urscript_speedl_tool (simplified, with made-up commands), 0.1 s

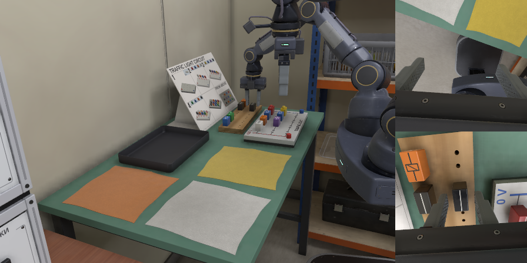R 235 493 1582, 0 100 0, 92 0 -39, 40. L 206 228 879, 0 100 0, 21 0 98, 110. Base. Camera 550, -2 37 93, 100 4 0

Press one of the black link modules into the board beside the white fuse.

right: speedl(in_tool([-0.001, 0.004, 0.031, 0.00, 0.00, 0.00]), a=5)
right: rq_move(163)
left: speedl(in_tool([0.000, 0.000, 0.000, 0.00, 0.00, 0.00]), a=5)
left: rq_move(0)
set_base([0.000, 0.000, 0.00])
